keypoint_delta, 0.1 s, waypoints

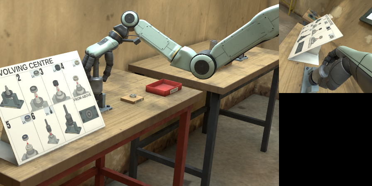R -133 535 1756, -9 100 -2, -87 -9 -48, 48, tips 21 22 149, 31 89 150, 8 90 150, -13 49 70. Camera 1500, 2 32 95, 100 -7 0

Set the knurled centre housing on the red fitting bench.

R500496500487499493512502507t501524494i498488498m500487496r500500499
